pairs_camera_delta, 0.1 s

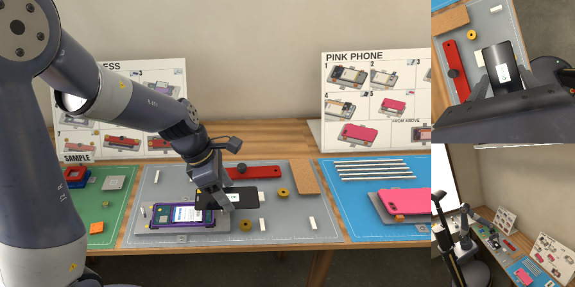R 28 116 692, 46 72 52, -1 59 -81, 67. Base. Camera 596, -4 -80 -60

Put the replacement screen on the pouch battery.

position x=-50 y=+1 z=+4 rotation rx=+0.1 ry=-0.2 rz=+0.3 grip=-6 | base forward=+0 left=+0 turn_left=+0.0
